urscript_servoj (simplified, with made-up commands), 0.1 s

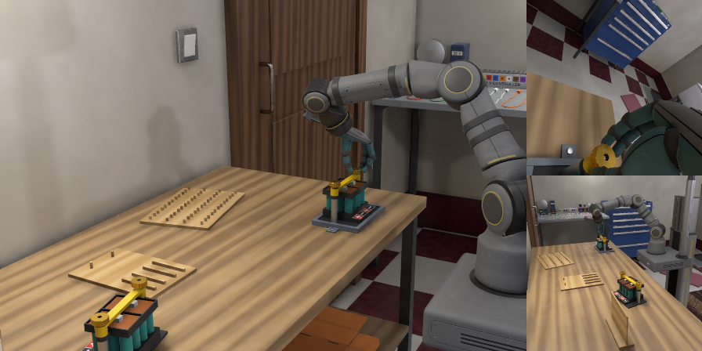R joints 42 34 49 80 -51 105 137, 451 -152 103, 0 0 -100, -63 -77 0, 20, tips 12 23 104, 20 56 105, 5 55 104. Torso joints 424. Base. Camera -134 1259 573, 49 -82 -30, -86 -51 -3
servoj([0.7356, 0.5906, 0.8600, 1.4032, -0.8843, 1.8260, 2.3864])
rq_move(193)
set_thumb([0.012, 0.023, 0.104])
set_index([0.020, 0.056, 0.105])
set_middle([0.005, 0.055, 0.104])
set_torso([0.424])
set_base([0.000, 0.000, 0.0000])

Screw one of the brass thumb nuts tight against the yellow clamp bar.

servoj([0.7421, 0.5834, 0.8634, 1.4156, -0.8884, 1.8146, 2.3736])
rq_move(240)
set_thumb([0.014, 0.032, 0.102])
set_index([0.019, 0.052, 0.104])
set_middle([0.005, 0.053, 0.103])
